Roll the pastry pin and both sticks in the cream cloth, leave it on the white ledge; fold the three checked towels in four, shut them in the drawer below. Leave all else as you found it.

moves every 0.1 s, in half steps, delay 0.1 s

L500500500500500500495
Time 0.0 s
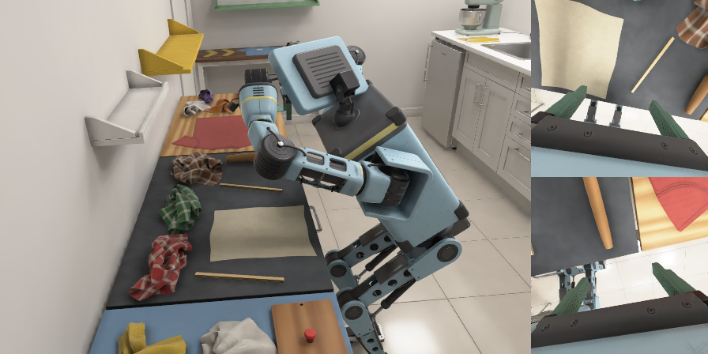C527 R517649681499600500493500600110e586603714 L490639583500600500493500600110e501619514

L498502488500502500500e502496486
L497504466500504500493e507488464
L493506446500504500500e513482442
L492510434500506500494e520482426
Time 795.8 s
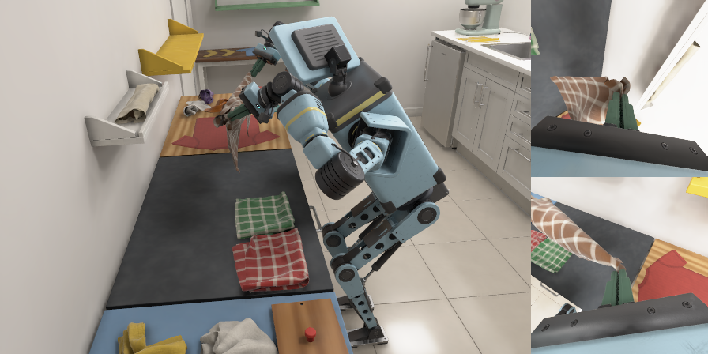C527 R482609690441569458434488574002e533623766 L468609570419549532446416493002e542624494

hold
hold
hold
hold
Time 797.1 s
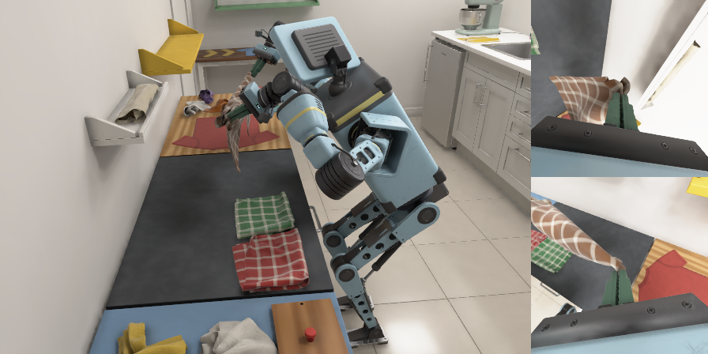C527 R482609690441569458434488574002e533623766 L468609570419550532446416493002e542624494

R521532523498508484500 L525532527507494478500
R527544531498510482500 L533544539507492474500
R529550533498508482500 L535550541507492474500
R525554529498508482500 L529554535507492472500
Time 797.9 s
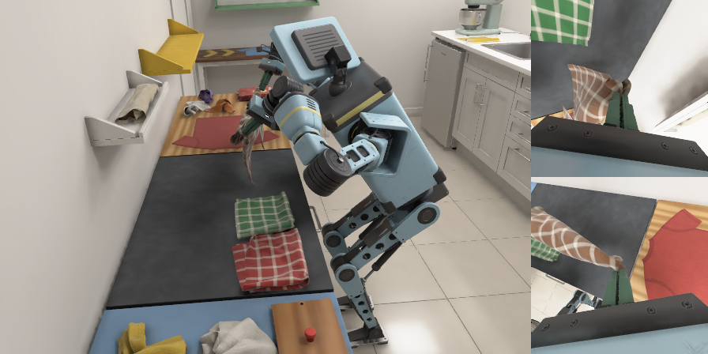C527 R491629700455581462443506582002e547630773 L478629581438572530421442478002e535625499

R500542502498508488500 L500542504506492484500
R492540500498508488500 L492540502506492486500e498510500
R482536498500506490500 L482538500504494488500e496508502
R472536497502504490500 L470536497502492488500
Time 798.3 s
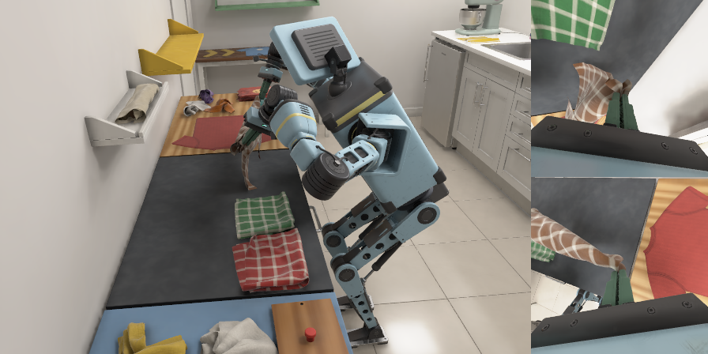C527 R489638700461585464448512585002e547632773 L477638581445578530417452471002e534627499

R462534497502504490500e474504489 L462534497502492488500
R456534495500504490500e468502489 L456534497504492488500
R454534495500504490500e466508487 L454534497504492490500
R454534495502506490500e462508485 L454534497504492490500
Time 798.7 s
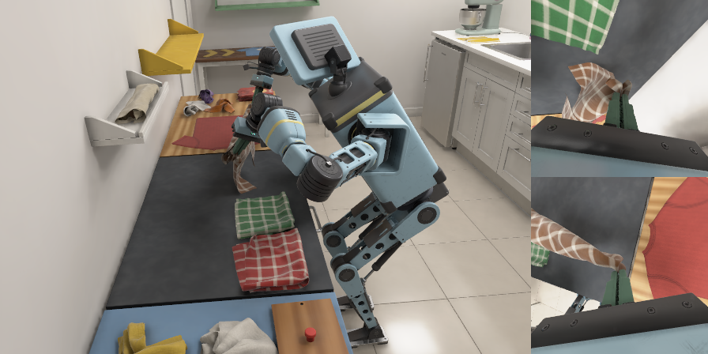C527 R478646699468588466452516586002e540633770 L466646581451582529415461464002e529630502

R456534493502506492500 L456532497502492490500
R460534493502504492500 L458532497502492490500
R460534495502504492500 L460534497502490488500
R460534495504506492500 L460536497500490488500
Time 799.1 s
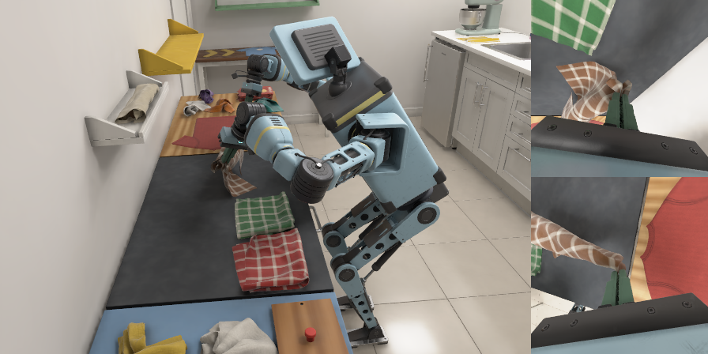C527 R470653697472590468456518588002e532635767 L458653580456585527414469459002e524633506

R460536495504506492500 L456536497500490490500
R460534495502504494500 L456536497502490490500
R462534493502504494500 L460534497502492490500
R464534493504504494500 L462532497500492490500
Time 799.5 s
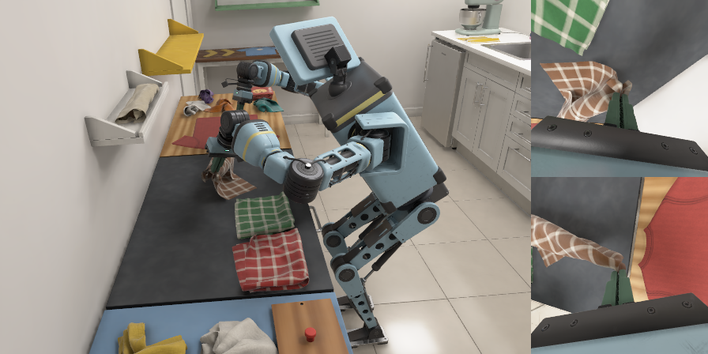C527 R461661696476593471460518590002e525638762 L448661580461589525415476453002e519636511

R466534491504504492500 L466530497500490490500
R470534491504504492500 L474526499500490490500
R472536491504504494500 L480520500500490490500
R476536489504506494500 L486514498500492490500
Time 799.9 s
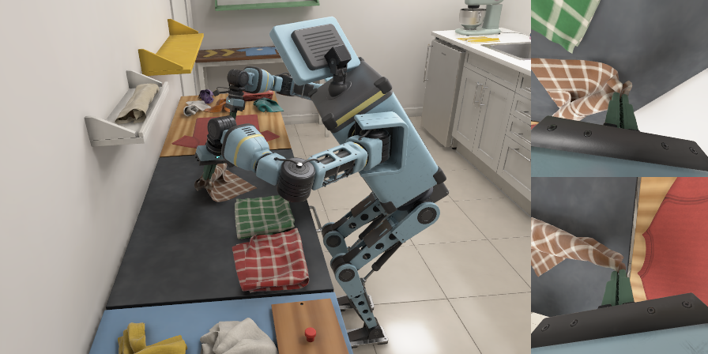C527 R454669694481595474464518592002e519640757 L442667580467592522417483447002e515637516

R480540486504506494500e477504479 L492510500500492492500
R481544480506506496500 L496508500500492494500
R483544476508506496500 L496506500500494494500
R487544472508506496500 L496506500500494494500
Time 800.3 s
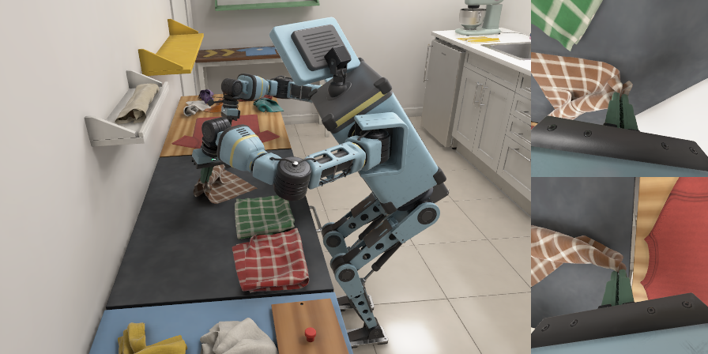C527 R450678690484597479469515594002e513642752 L440669580471593521419488443002e513638519

R489542474506506496500 L498506500500494494500
R491534480506506496500 L500504500500494494500
R494524484506506496500 L500502500500494494500
R498512490
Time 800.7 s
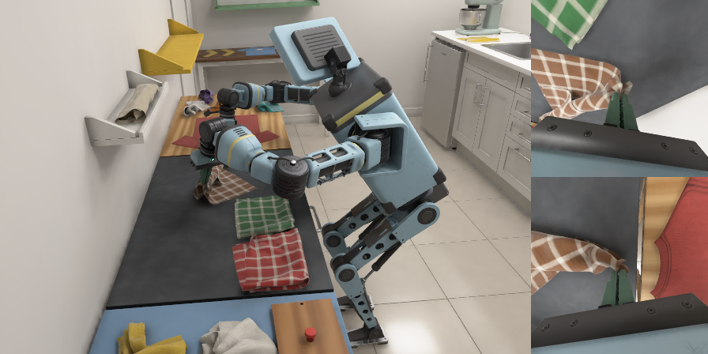C527 R447686685487598485474511596002e508645747 L440670580474595520421491439002e512637520

hold
hold
hold
R500500502500500500508
hold
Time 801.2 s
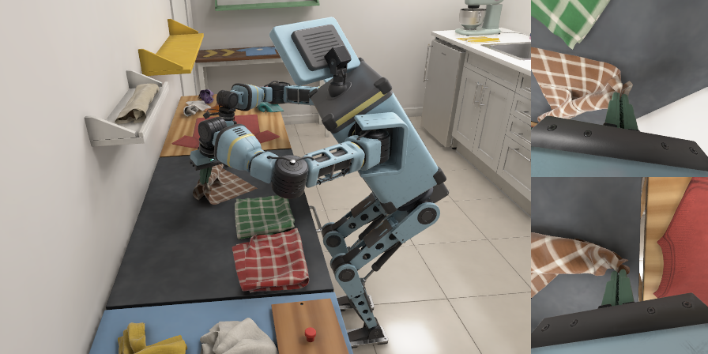C527 R448686685487598485474511596002e508645746 L440670580475595519422492439002e512637520

R500498500
hold
R500500500500500500509
R500500500
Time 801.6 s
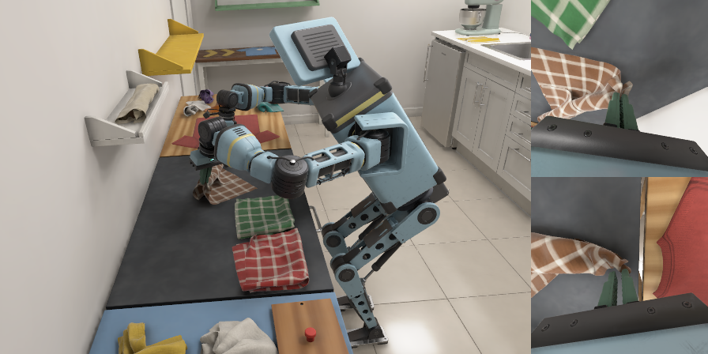C527 R448686685487598485474511596016e508645746 L440670580475595519422492439002e512637520

R500496500502500498506
R504482500508504492500
R508470500512508488504
R514458500516512484500
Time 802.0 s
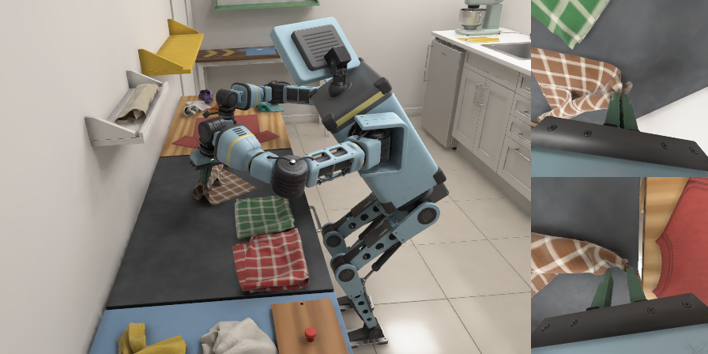C527 R448682685491599490477508597029e506643744 L440670580475595519422492439002e512637520

R518452498516514484503
R518468488512518488500
R519488476506524494500e488486482
R523498459502528498500e488490482
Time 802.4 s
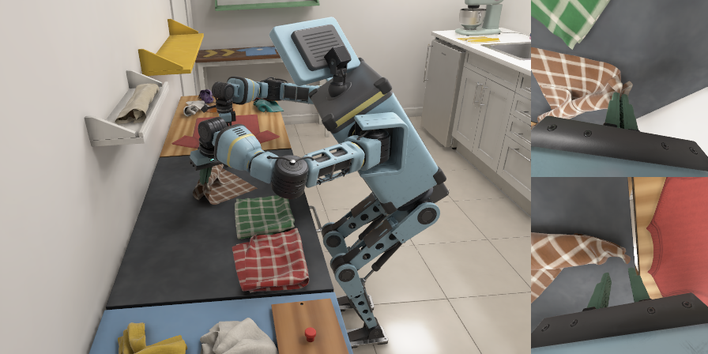C527 R452676683500600499489500599032e502638738 L440670580475595519422492439002e512637520

R528500439500528500503
R530502421500530500500e477490459
R530498409500530502500e475478451
R532500403500530502500e473484443
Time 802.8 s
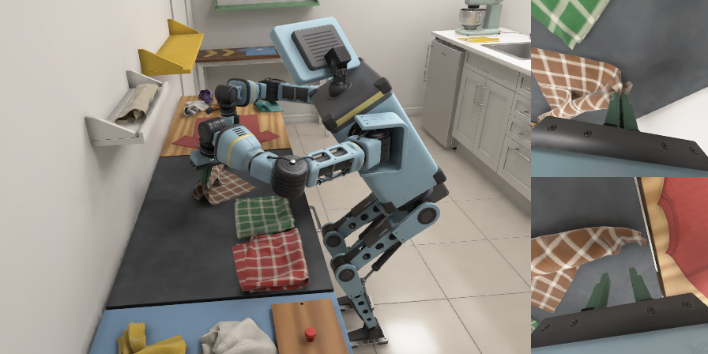C527 R458676669500600500512500599035e497635730 L440670580475595519422492439002e512637520

R535502399500530500503e472494431
R532500401500530500500e474496427
R530500405500530502500e478496427
R528506409498530502500e482500430
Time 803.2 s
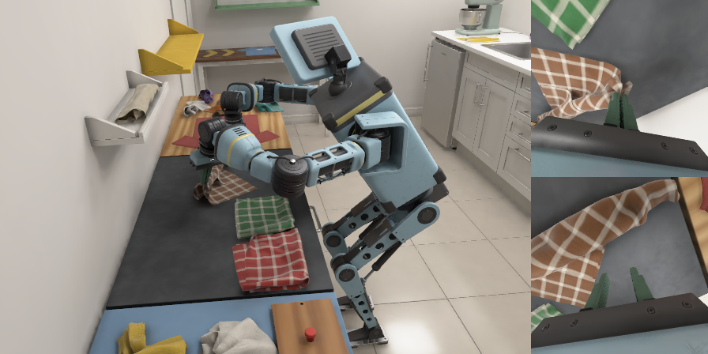C527 R465676647501600501535499594038e492634715 L440670580475595519422492439002e512637520

R526512411498530502500e486502430
R528522409500530502500
R528528405500530502500
R526532409498530500500
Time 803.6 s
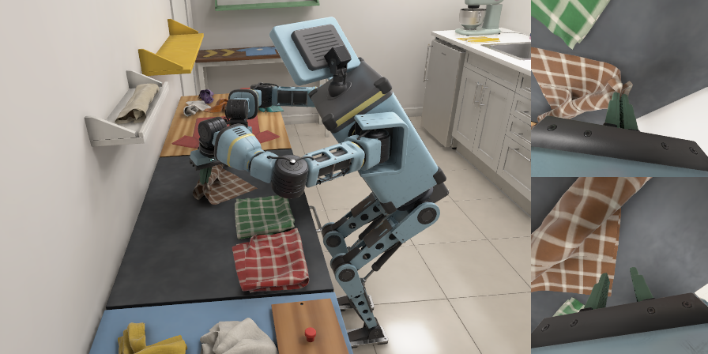C527 R472679626500600500555500583038e489636697 L440670580475595519422492439002e512637520

R524534419498530500500
R518530434500530502500
R513522452500528502500e505504458
R507510476498518502500
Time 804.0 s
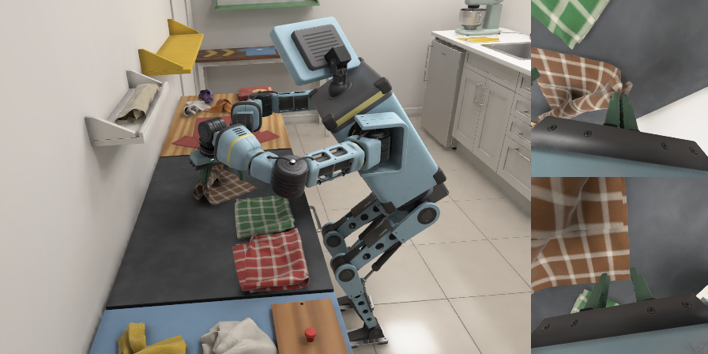C527 R476686609501600501573499568038e490638683 L440670580475595519422492439002e512637520

R502502494
hold
hold
R500508496
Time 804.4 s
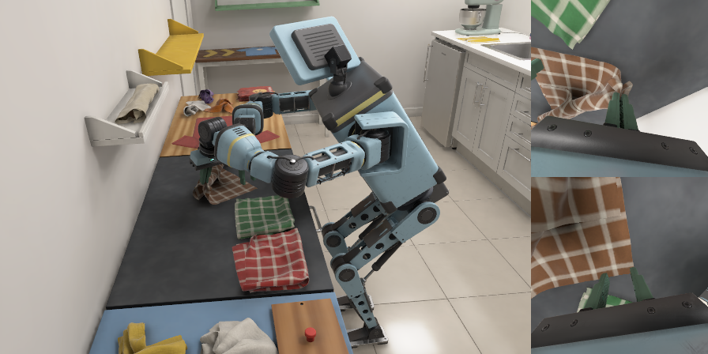C527 R477687608500600500577500564038e490638683 L440670580475595519422492439002e512637520

R502518494
R504524492498500500500
R506526492498502500500
R506524492
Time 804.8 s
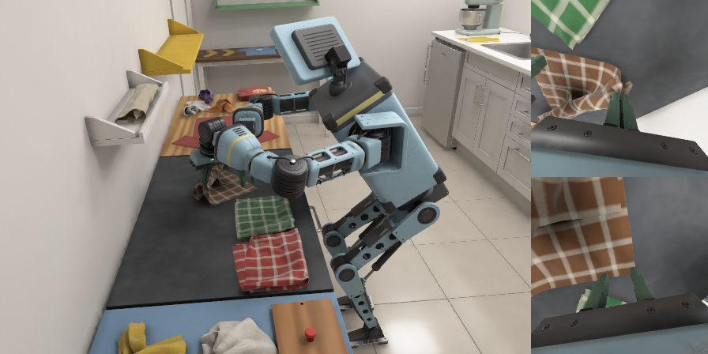C527 R477691606500600499577501564038e490641682 L440670580475595519422492439002e512637520

R504518494
R502510496
hold
hold
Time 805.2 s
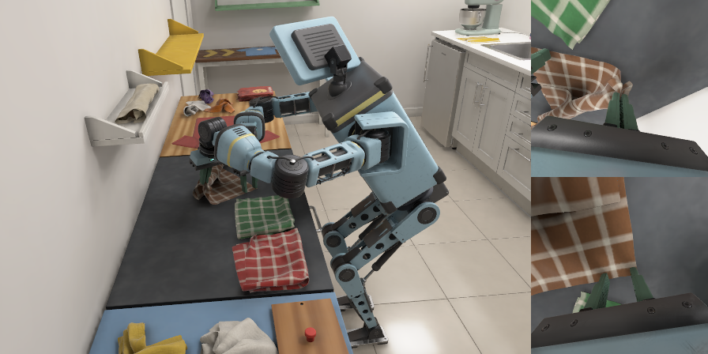C527 R478694605500600499577501564038e490643681 L440670580475595519422492439002e512637520

hold
R500502502
R500504500
R500506500
R500508500
R500508500
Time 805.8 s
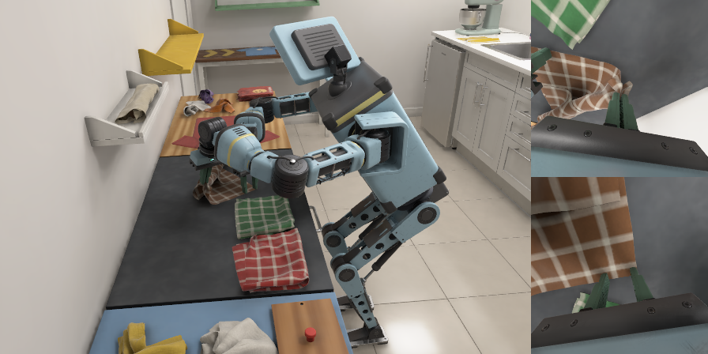C527 R478695605500600499577501564038e490643681 L440670580475595519422492439002e512637520

R500510500
hold
R500508500
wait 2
R500508500500500500496
hold
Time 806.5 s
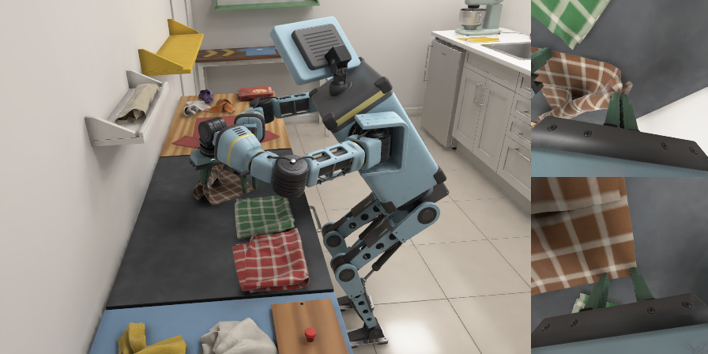C527 R478695605500600499577501564034e490643681 L440670580475595519422492439002e512637520

hold
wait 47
R500508500500500500495
hold
hold
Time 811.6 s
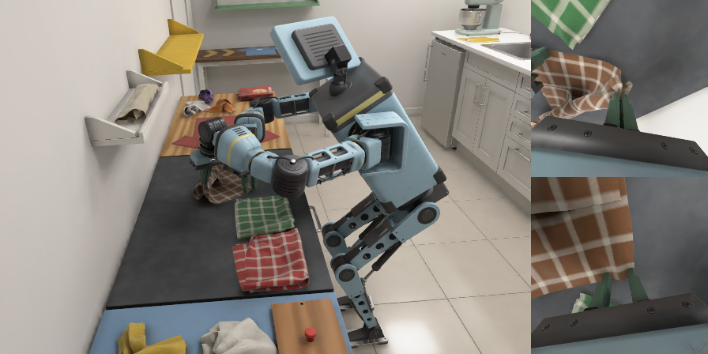C527 R478695605500600499577501564029e490644681 L440670580475595519422492439002e512637520

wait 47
R500508502500500500495
hold
hold
hold
R498508500500500500495
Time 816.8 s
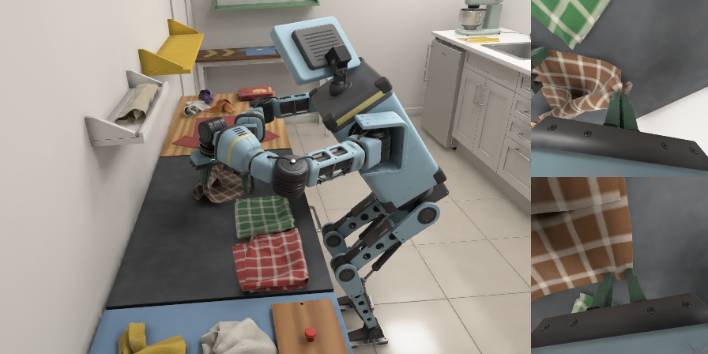C527 R478695605500600498577501564024e490644681 L440670580475595519422492439002e512637520

hold
hold
hold
R500508500500500500495
hold
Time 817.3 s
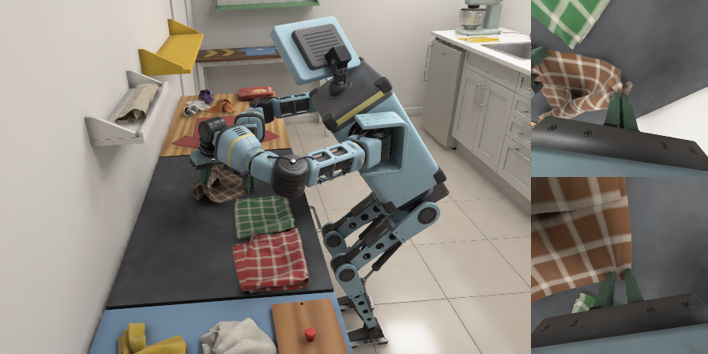C527 R478695605500600498577501564014e490644681 L440670580475595519422492439002e512637520

hold
hold
R500508502500500500496
hold
R498508500500502500497
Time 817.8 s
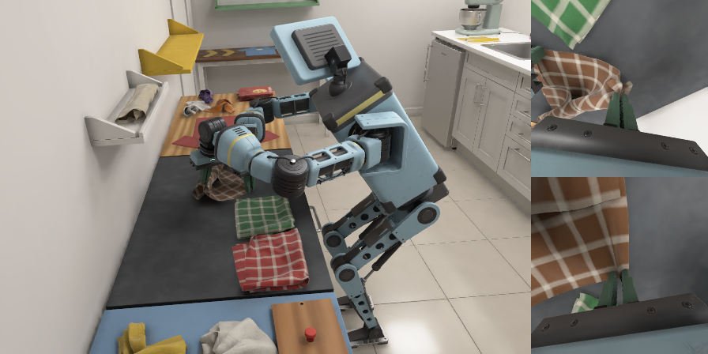C527 R478695605500600498577501564010e490644681 L440670580475595519422492439002e512637520

hold
hold
hold
R500508502500500500495
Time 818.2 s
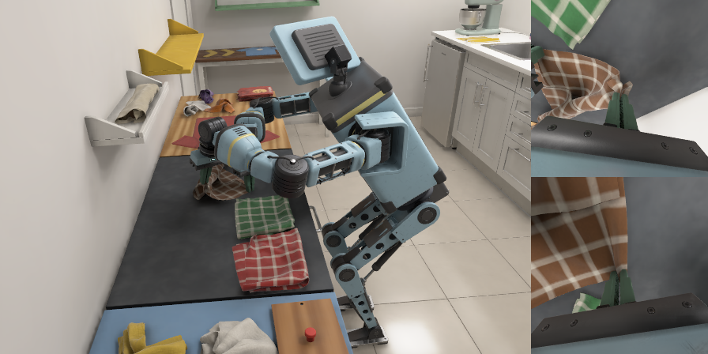C527 R478695605500600498578501563003e490644681 L440670580475595519422492439002e512637520

hold
hold
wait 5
R498496502500498500500 L498498502502498498500
R496484504498494502500 L498494504502496498500
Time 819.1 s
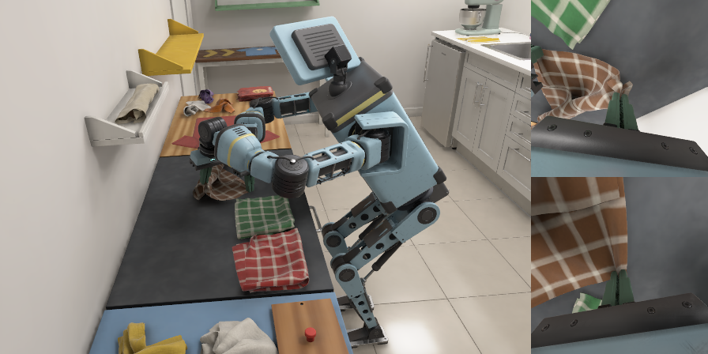C527 R478694605500600498577502564002e490644682 L440669580475595520422493438002e512637521

R494468508498494506500 L500488506502496500500
R496456510498496506500 L500484506504498500500
R496448510496496504500 L500480506504498498500
R494446514496494504500 L498478508502496498500
